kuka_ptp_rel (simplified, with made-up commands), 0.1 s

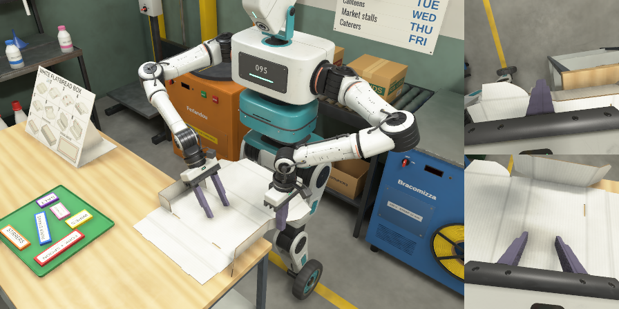R joints 82 23 -108 95 -89 40 -20, 433 52 839, 2 52 -86, 100 -3 0, 65. L joints 99 59 -123 121 81 -66 -29, 367 266 851, 0 0 -100, 100 -2 0, 0. Torso joints 390. Base. Camera 1119 747 1784, -60 -54 -59, -66 75 -2

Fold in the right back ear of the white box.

R: GRIP(65.8)
L: PTP_REL {A1 -0.80, A2 -1.73, A3 0.41, A4 0.64, A5 -0.71, A6 0.10, A7 2.61}
